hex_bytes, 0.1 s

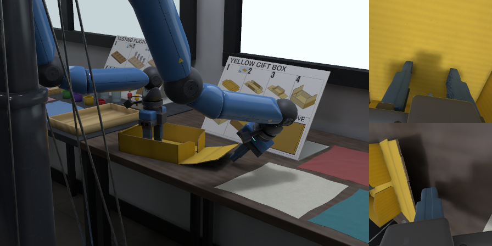R 159 525 1394, -52 74 42, 65 67 -37, 0. L -101 539 1540, 0 100 0, -50 0 -87, 50. Base. Camera 553, 0 29 96, 100 -1 0

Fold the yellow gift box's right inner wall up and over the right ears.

7F97AB813800800800FB8800800800800800800775800800800
